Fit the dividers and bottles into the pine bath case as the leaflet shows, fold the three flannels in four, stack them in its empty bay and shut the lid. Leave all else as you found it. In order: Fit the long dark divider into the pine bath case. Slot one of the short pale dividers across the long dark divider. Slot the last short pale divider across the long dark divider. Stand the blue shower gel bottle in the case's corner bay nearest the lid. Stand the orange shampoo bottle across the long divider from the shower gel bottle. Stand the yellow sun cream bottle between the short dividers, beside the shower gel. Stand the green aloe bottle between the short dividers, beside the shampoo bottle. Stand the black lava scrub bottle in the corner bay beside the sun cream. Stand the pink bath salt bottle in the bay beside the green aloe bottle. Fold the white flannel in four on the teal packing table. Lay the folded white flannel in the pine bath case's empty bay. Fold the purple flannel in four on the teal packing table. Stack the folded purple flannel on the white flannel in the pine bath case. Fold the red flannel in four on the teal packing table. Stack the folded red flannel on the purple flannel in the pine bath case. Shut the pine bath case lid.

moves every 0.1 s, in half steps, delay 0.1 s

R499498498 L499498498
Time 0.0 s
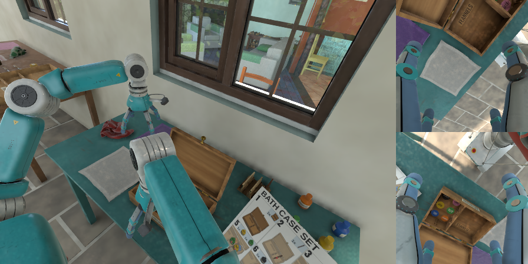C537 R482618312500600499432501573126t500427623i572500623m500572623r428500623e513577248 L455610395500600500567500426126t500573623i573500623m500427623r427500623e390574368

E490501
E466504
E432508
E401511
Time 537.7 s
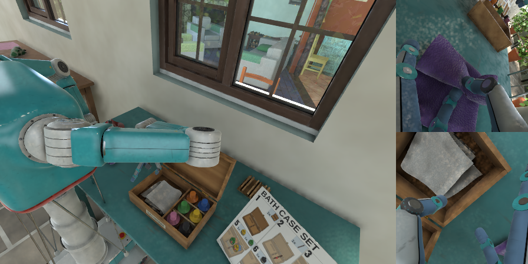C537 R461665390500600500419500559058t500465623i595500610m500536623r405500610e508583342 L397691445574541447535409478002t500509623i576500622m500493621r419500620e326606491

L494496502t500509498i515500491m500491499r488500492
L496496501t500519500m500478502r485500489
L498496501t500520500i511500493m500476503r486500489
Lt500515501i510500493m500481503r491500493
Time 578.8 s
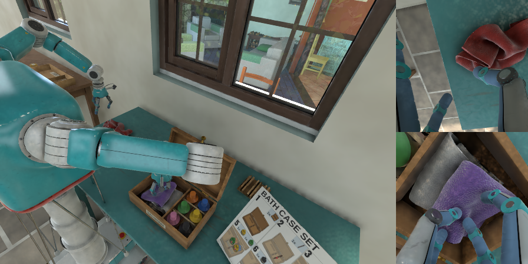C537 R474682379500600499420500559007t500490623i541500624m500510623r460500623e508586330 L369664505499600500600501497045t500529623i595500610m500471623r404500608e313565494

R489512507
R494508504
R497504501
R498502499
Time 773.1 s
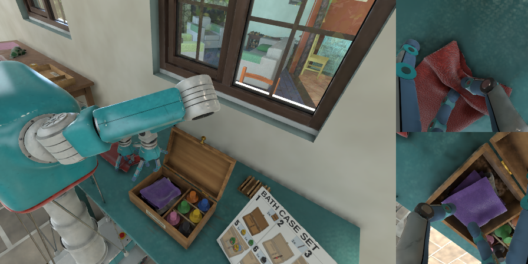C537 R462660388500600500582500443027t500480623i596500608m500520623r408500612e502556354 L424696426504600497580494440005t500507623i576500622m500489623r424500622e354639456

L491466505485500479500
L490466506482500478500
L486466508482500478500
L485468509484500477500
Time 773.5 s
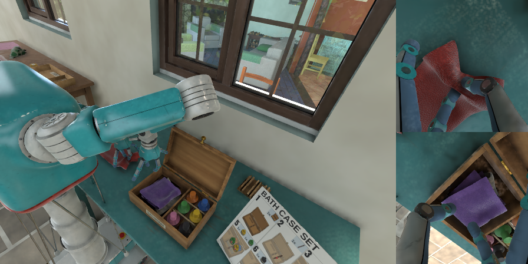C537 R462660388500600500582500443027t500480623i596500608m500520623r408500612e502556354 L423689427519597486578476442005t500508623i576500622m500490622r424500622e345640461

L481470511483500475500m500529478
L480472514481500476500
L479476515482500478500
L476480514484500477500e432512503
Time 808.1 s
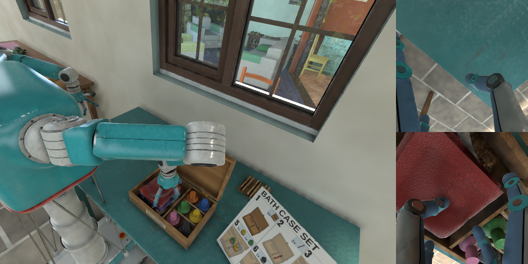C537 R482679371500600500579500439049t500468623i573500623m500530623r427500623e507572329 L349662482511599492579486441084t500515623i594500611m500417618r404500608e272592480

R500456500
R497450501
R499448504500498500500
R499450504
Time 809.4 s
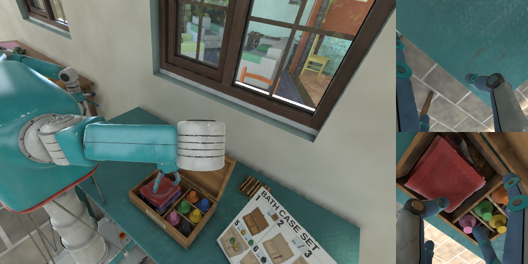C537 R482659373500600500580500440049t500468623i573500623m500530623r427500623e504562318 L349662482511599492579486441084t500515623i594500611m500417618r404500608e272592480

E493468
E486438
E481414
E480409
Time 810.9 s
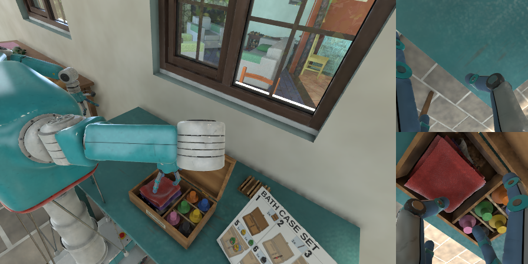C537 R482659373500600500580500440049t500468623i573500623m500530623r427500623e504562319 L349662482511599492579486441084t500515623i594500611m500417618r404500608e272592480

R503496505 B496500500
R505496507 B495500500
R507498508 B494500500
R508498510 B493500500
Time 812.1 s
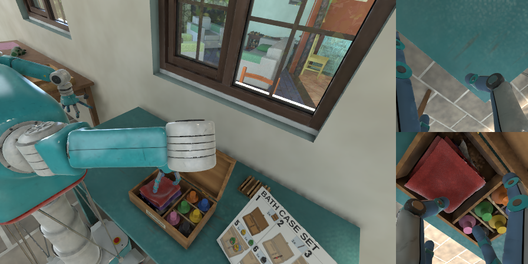C537 R482659373500600500580500440049t500468623i573500623m500530623r427500623e499561317 L343662474511599492579486441084t500515623i594500611m500417618r404500608e266592472

R517498524 B484500501
R517496524 B484500501
R519496525 B484500501
R520498529500498500500 B483500501
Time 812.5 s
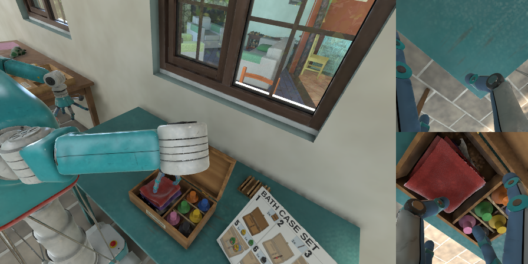C537 R482659373500600500580500440049t500468623i573500623m500530623r427500623e495562316 L338662468511599492579486441084t500515623i594500611m500417618r404500608e262592467

R518498529 B482500501
R519498527 B483500501
R519496525 B483500501
R521496527 B483500501
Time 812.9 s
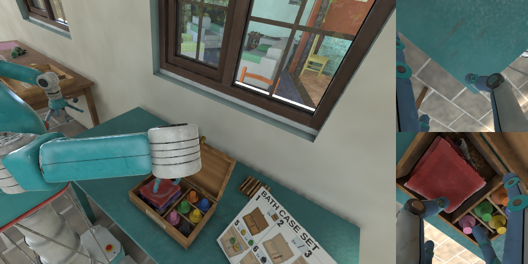C537 R482659373500600499581500441049t500468623i573500623m500530623r427500623e491563315 L334662462511599492579486441084t500515623i594500611m500417618r404500608e258592461

R519498527e501502525 L498498500 B483500501
R519498527e499498522 B483500501
R517498524 B484500501
R517498524 B485500501
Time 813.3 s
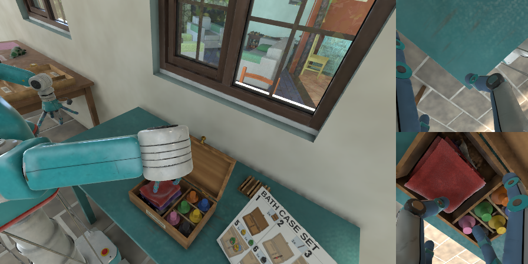C537 R482659373500600500581500441049t500468623i573500623m500530623r427500623e487563314 L330662457511599492579486441084t500515623i594500611m500417618r404500608e253592455

R517496524 B485500501
R516498522 B486500501
R515496518 B487500500
R515496518 B487500500
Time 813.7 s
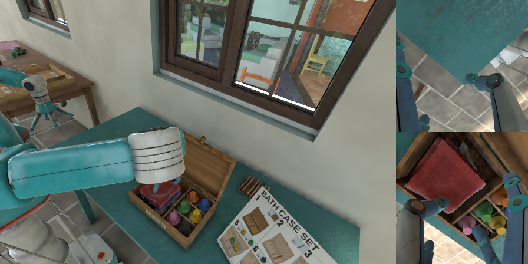C537 R482659373500600499581500441049t500468623i573500623m500530623r427500623e483565313 L326662451511599492580486441084t500515623i594500611m500417618r404500608e249592449

R513498515 B488500500
R511498515 B490500500
R509498514 B491500500
R510498512 L502498500 B492500500
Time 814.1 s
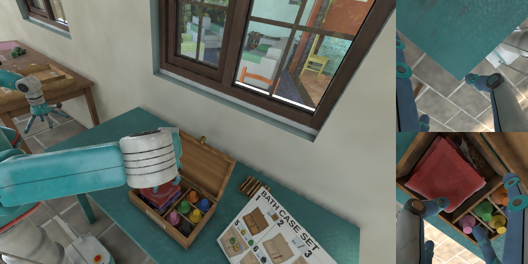C537 R482659373500600500581499441049t500468623i573500623m500530623r427500623e480566312 L323662447511599492580486441084t500515623i594500611m500417618r404500608e246592445

R508498510 B493500500
R507496508 B494500500
R505496507 B495500500
hold
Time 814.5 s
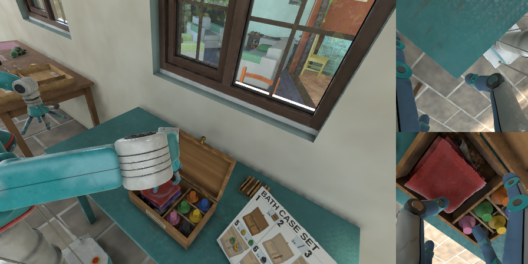C537 R482659373500600500581500441049t500468623i573500623m500530623r427500623e478567311 L321662445511599492580486441084t500515623i594500611m500417618r404500608e245592443

R502498502 B498500500
R502498500
hold
hold
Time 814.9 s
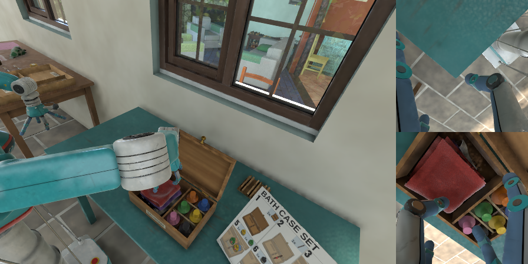C537 R482659373500600499581499441049t500468623i573500623m500530623r427500623e477567311 L321662444511599492580486441084t500515623i594500611m500417618r404500608e244592442

hold
R502492500t500503500i515500492m500498500r485500492
R503484503502500498500t500504499i523500486m500496499r477500485
R509470506507500495500t500511496i518500489m500486495r482500489
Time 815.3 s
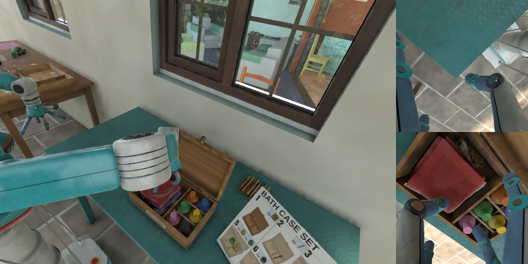C537 R482658373500600499581499441048t500469623i575500622m500530623r425500622e477567311 L321662444511599492580486441084t500515623i594500611m500417618r404500608e244592442

R512458509510500492500t500503499i512500491m500497499r487500490
R518442512512500490500t500509497i502500498m500488496r497500498
R523430515515500489500t500497502i503500497m500505503r496500497
R529422519517500489500t500503500i501500500m500495500r499500500
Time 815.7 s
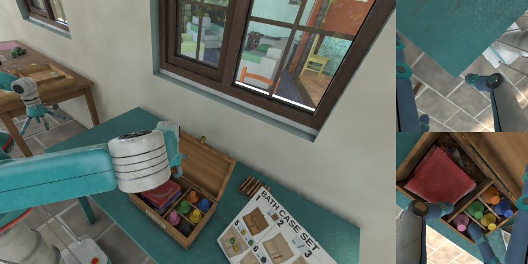C537 R485650375505600506581499441033t500476621i594500610m500522621r406500610e477563308 L321662444511599492580486441084t500515623i594500611m500417618r404500608e244592442

R530420523517502487500t500496502i502500498m500507503r498500499
R533426528517502487500
R537436535517500487500
R545450545519500488500i503500497e495488511
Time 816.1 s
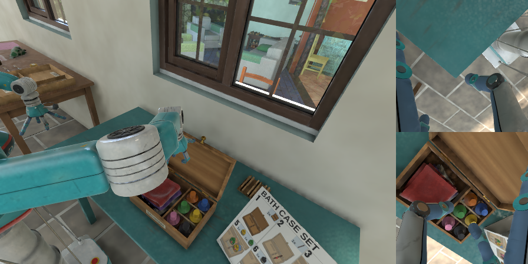C537 R492634381514597518580500440035t500475622i594500610m500523622r404500609e476557303 L320662444511599492580486441084t500515623i594500611m500417618r404500608e244592442

R550464554517500487500i503500497
R551474556515500487500r498500498
R547480555515500489500
R541484546512500490500
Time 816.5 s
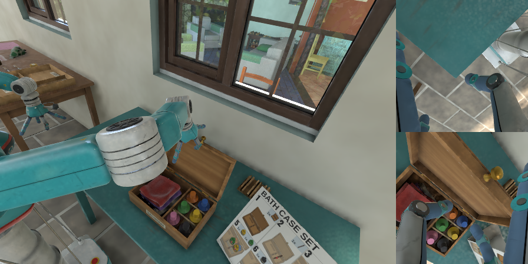C537 R503626392523593530580500440039t500474623i593500611m500526623r405500610e476557307 L320662444511599492580486441084t500515623i594500611m500417618r404500608e244592442

R533488536510500494500
R522490523507500495500
R511494515505500497500
R505496505
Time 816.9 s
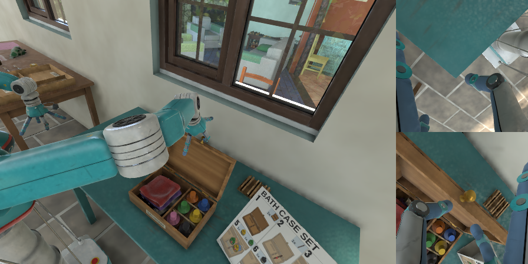C537 R510624401527589537580500441039t500474623i593500612m500526623r405500610e475559313 L321662444511599492580486441084t500515623i594500611m500417618r404500608e244592442

hold
hold
hold
R498500500
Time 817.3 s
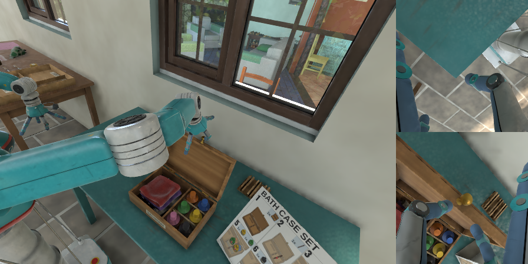C537 R511623402528588538580500440039t500474623i593500612m500526623r405500610e475560314 L320662444511599492580486441084t500515623i594500611m500417618r404500608e244592442

R500502500
R502504502
R502506502
R502508502
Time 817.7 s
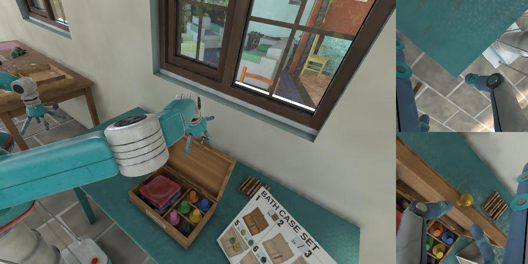C537 R511624402528588538580500440039t500474623i593500612m500526623r405500610e475560314 L321662444511599492580486441084t500515623i594500611m500417618r404500608e244592442

R503508503
R503506505
R501506504
R502506502
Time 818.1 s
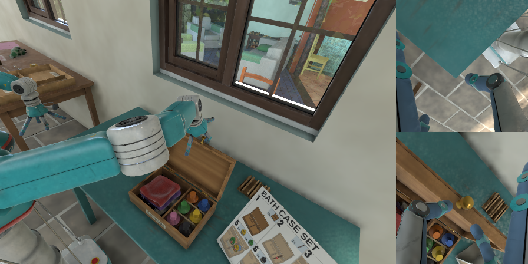C537 R512627403528588537580500440039t500474623i593500612m500526623r405500610e475562316 L321662444511599492580486441084t500515623i594500611m500417618r404500608e244592442

R503506503
R503508505
R501508504
R502506502
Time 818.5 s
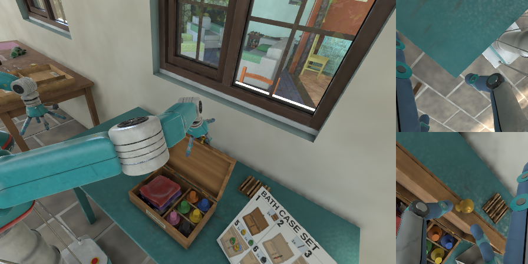C537 R513629404528588538580500441039t500474623i593500612m500526623r405500610e475563317 L321662444511599492580486441084t500515623i594500611m500417618r404500608e244592442

R502506502
R502506502
R502508502500500498500
R501508504
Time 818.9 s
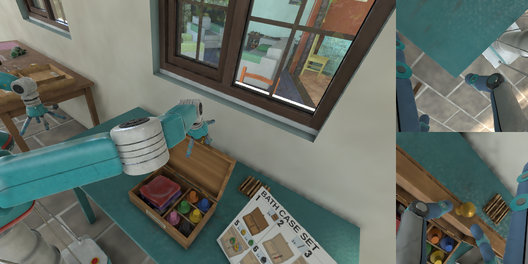C537 R513631405528588538580500440039t500474623i593500612m500526623r405500610e475564319 L321662444511599492580486441084t500515623i594500611m500417618r404500608e244592442

R501508504
R503506503
R503506503
R502504502
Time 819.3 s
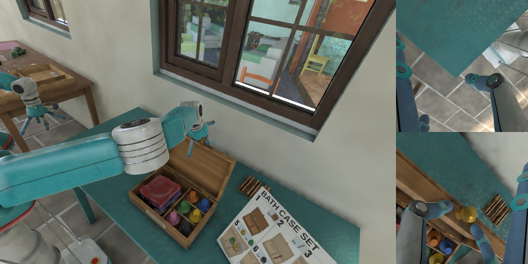C537 R514633406528588538580500440039t500474623i593500612m500526623r405500610e475566320 L321662444511599492580486441084t500515623i594500611m500417618r404500608e244592442

hold
R500498500
hold
hold
hold
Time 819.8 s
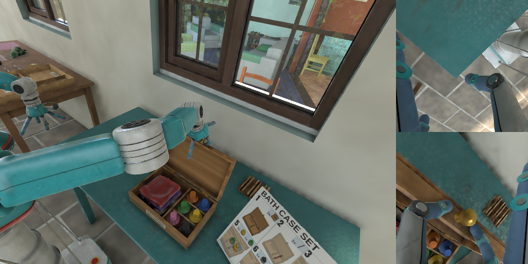C537 R514634407528588538580500440039t500474623i593500612m500526623r405500610e475567321 L321662444511599492580486441084t500515623i594500611m500417618r404500608e244592442

Rt500504500m500495500r499500499
hold
Rt500504500m500495500
Rt500504500m500495500r498500498
Rt500504500m500495500
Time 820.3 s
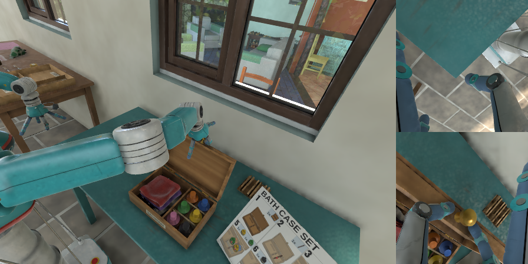C537 R514634407528588538580500440030t500478623i593500612m500522623r406500610e475567321 L321662444511599492580486441084t500515623i594500611m500417618r404500608e244592442

Rt500504500m500495500
Rt500504500m500495500
Rt500504500m500495500
Rt500504500m500495500
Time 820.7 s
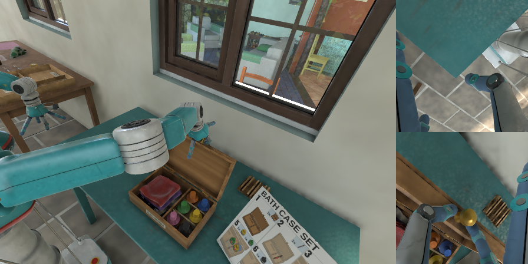C537 R514634407528588538580500440020t500483623i593500612m500516623r406500611e475567321 L321662444511599492580486441084t500515623i594500611m500417618r404500608e244592442

Rt500504500m500494500
Rt500504501m500494500
Rt500504500m500494499
Rt500505500m500494499
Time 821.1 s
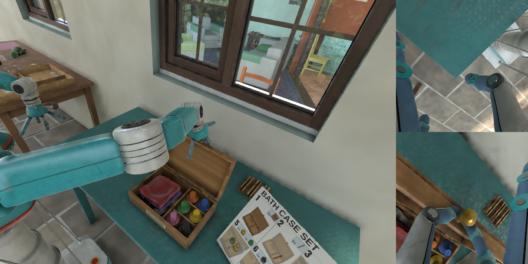C537 R515634407528588538580500440010t500488623i593500612m500511624r406500611e475567321 L321662444511599492580486441084t500515623i594500611m500417618r404500608e244592442

Rt500506499m500499499
Rt500505498i503500497m500492496r498500498
Rt500508494i501500499m500485491r501500501
Rt500512492i498500502m500478486r504500503
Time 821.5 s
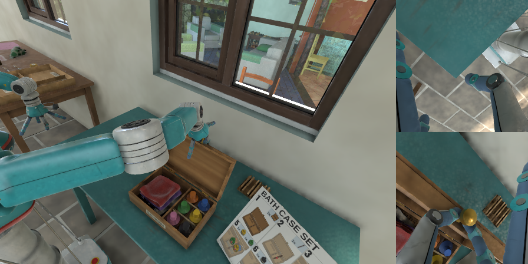C537 R514634407528588538580500440006t500490624i593500612m500510624r406500611e475567321 L320662444511599492580486441084t500515623i594500611m500417618r404500608e244592442

Rt500512492i496500503r506500504
Rt500513492i495500503r506500504
Rt500514491i496500503m500479486r506500504
Rt500516490i495500504m500477484r506500504
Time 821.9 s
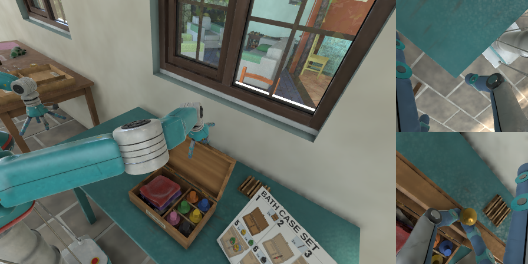C537 R515634406528588537580499440003t500491622i587500616m500507622r412500615e475567321 L321662444511599492580486441084t500515623i594500611m500417618r404500608e244592442

Ri494500504m500477483r506500503
Ri497500502r506500503
Rr506500503
Ri499500500r505500503
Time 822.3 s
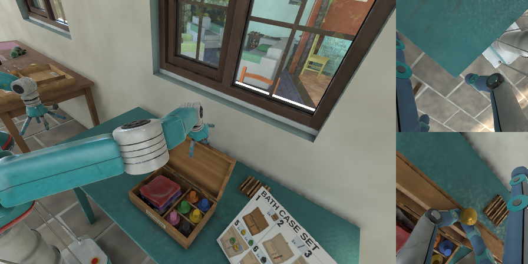C537 R514634406528588537580499440002t500492622i583500619m500507622r419500619e475567321 L321662444511599492580486441084t500515623i594500611m500417618r404500608e244592442

hold
hold
R498494500i497500502r502500501
R497494495i496500502
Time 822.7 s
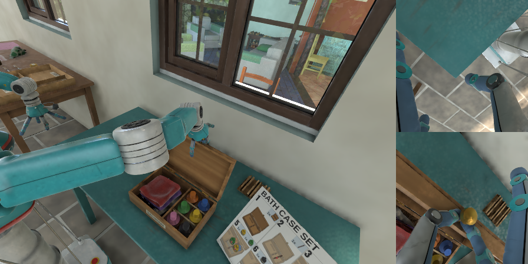C537 R514634406528588537580499440001t500492622i582500619m500506622r423500621e475567321 L321662444511599492580486441084t500515623i594500611m500417618r404500608e244592442

R495494493
R493494492
R492492490
R492492492i498500501
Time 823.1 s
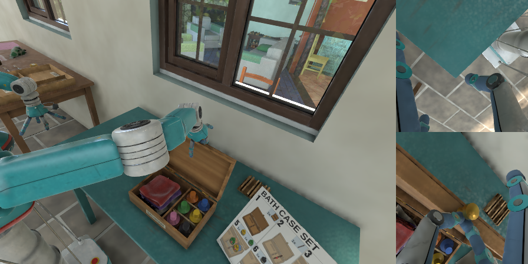C537 R513634405528588538580500440000t500496620i578500621m500503620r424500622e475566319 L320662444511599492580486441084t500515623i594500611m500417618r404500608e244592442

R492494490t500495503i509500495m500503503r490500494
R492496488t500499503i519500487m500500503r480500487
R494494489
R496494491t500503501m500497501
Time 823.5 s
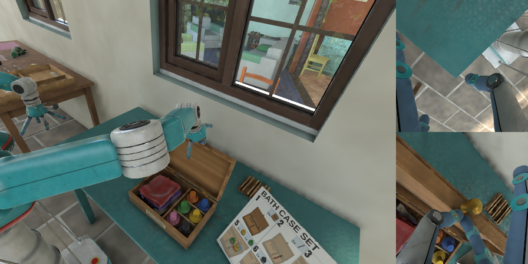C537 R512633403528588538580500440000t500493623i588500615m500505623r412500615e476565317 L321662444511599492580486441084t500515623i594500611m500417618r404500608e244592442

Rt500503498i505500496m500494497
Rt500511494i498500502m500483490r502500501
Rt500517489i495500504m500475481r505500504
R498494498t500513491i495500504m500480485
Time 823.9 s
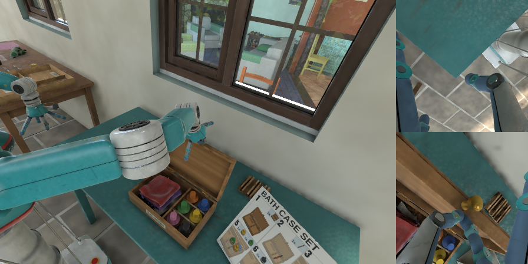C537 R512633402528588538580500440000t500495623i595500610m500503623r406500610e476564316 L321662444511599492580486441084t500515623i594500611m500417618r404500608e244592442

R498492498500502502500t500497497i499500500m500498494r500500501
R497484497499506504500t500482501i504500497m500520500r496500497
R495476495498510508500t500478501i505500496m500527501r495500496
R495468495500514510500t500478502
